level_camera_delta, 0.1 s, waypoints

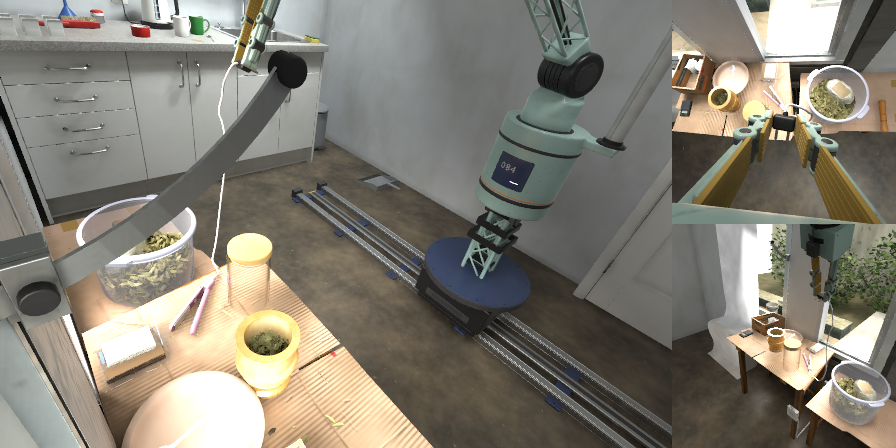R -171 164 839, -23 89 -40, -60 20 78, 35. Base. Camera 698, 8 56 82, 99 -14 0

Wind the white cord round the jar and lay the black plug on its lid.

R596512462499510491491 B500501500
